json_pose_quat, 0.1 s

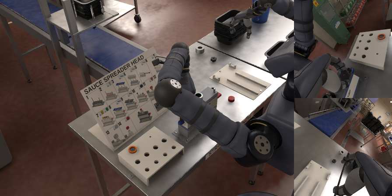R 460 -359 246, 0 1 -100, 100 -8 0, 71, tips 15 4 125, 24 90 125, 6 90 126, -10 40 66, -21 39 60. L 427 146 163, 0 0 -100, 73 -68 0, 24, tips 15 -27 124, 24 -66 125, 6 -66 126, -11 -43 56, -22 -42 51. Base. Camera -195 908 1070, 55 -51 -66, -73 -68 -9
{"right": {"position": [0.460, -0.359, 0.246], "rotation": [0.002, -0.736, -0.676, -0.002], "gripper": 0.071, "thumb": [0.015, 0.004, 0.125], "index": [0.024, 0.090, 0.125], "middle": [0.006, 0.090, 0.126], "ring": [-0.010, 0.040, 0.066], "little": [-0.021, 0.039, 0.060]}, "left": {"position": [0.427, 0.146, 0.163], "rotation": [0.002, -0.917, -0.400, 0.001], "gripper": 0.024, "thumb": [0.015, -0.027, 0.124], "index": [0.024, -0.066, 0.125], "middle": [0.006, -0.066, 0.126], "ring": [-0.011, -0.043, 0.056], "little": [-0.022, -0.042, 0.051]}, "base": [0.000, 0.000, 0.000]}

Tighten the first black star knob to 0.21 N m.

{"right": {"position": [0.460, -0.359, 0.245]}, "left": {"rotation": [0.001, -0.916, -0.400, 0.000], "gripper": 0.026, "thumb": [0.015, -0.025, 0.124], "index": [0.024, -0.068, 0.125], "middle": [0.006, -0.067, 0.126], "little": [-0.021, -0.041, 0.052]}}
